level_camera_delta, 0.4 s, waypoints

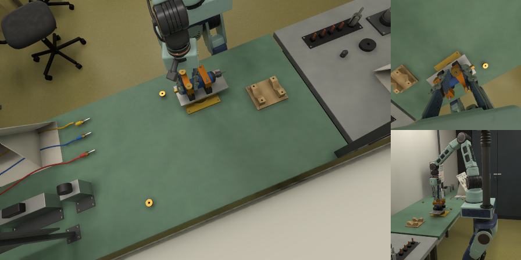R -93 641 418, 0 100 0, -100 0 -4, 34. Base. Camera 789, -10 93 36, 99 11 0

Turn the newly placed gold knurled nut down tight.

R500500500500500500466 B500500500
